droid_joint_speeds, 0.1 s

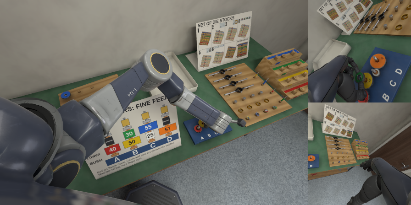R joints 79 80 -45 102 77 -100 13, 432 -402 451, 0 0 -100, 100 0 0, 96, tips 15 -12 123, 21 106 124, 4 106 125, -13 107 122, -28 104 102. L joints -13 76 -124 60 52 -63 115, 523 -64 61, 0 1 -100, -96 -27 0, 13, tips 17 -27 107, 18 -65 108, 6 -45 63, -10 -43 56, -22 -42 51. Torso joints 739. Base. Head 24 56. Camera 100 26 739, 52 23 -83, 40 -92 0

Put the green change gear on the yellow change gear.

[0.00, 0.00, 0.00, 0.00, 0.00, 0.00, 0.00, 0.00, 0.000, 0.000, 0.000, 0.000, 0.000, 0.000, 0.000, 0.000, 0.000, 0.000, 0.000, 0.000, 0.000, 0.000, 0.000, -0.03, -0.11, -0.01, -0.11, -0.06, 0.05, 0.02, 1.00, 0.000, 0.000, 0.000, 0.000, 0.000, 0.000, 0.000, 0.000, 0.000, 0.000, 0.000, 0.000, 0.000, 0.000, 0.000, 0.000, 0.000, 0.000, 0.00, 0.00, 0.00]
